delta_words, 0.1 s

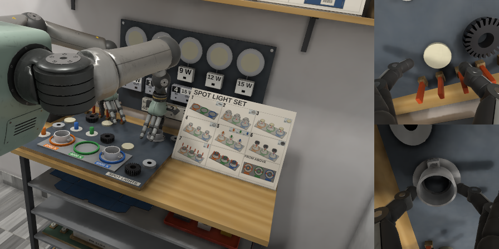R -61 576 1158, 0 100 0, -35 0 -94, 55, tips 0 -37 145, 23 98 133, 0 36 147, -23 98 133. L -295 566 1233, 1 100 -1, -70 1 71, 66, tips 0 42 145, 23 -103 129, 0 -41 147, -23 -103 129. Base. Camera 626, 5 41 91, 99 -13 0

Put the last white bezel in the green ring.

R left 1 up 9 near 1 close 17t500510498i500501500m500483496r500501500 L open 1t500500500i500500500m500500500 B500500500
